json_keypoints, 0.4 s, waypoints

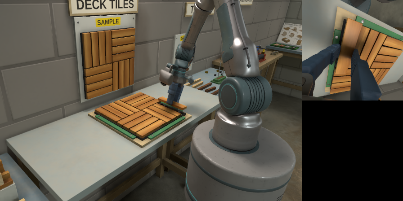R 419 -143 70, 0 31 -95, 0 95 31, 34. Base. Camera -194 740 582, 58 -69 -43, -75 -66 5
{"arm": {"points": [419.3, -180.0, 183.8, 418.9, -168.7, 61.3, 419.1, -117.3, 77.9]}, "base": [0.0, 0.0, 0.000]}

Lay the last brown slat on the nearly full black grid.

{"arm": {"points": [419.2, -179.2, 180.8, 419.1, -164.9, 59.2, 419.3, -119.1, 74.1]}, "base": [-0.1, -0.3, 0.000]}
